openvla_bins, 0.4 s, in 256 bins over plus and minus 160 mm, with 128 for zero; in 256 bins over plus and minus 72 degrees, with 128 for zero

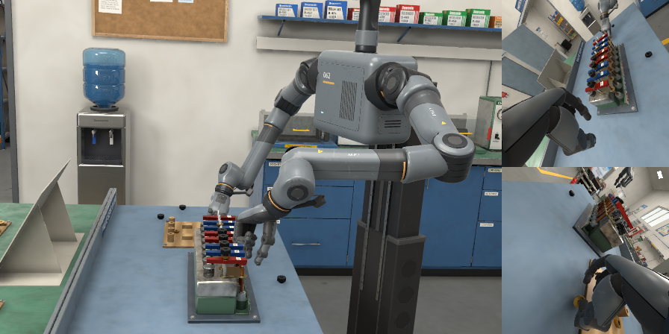R -127 227 2071, -32 93 20, -8 18 -98, 16, tips 17 23 108, 26 68 109, 6 44 75, -13 40 66. L 3 199 1345, -18 98 11, 66 21 -73, 13, tips 16 -26 123, 25 -67 125, 6 -43 74, -13 -40 67. Base. Camera 719, 5 -97 -23

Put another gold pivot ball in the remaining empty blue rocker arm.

126 129 123 128 128 128 44 128 128 128 128 128 128 128 128 128 128 128 128 128 128 128 128 128 128 34 128 128 128 128 128 128 128 128 128 128 128 128 128 128 128
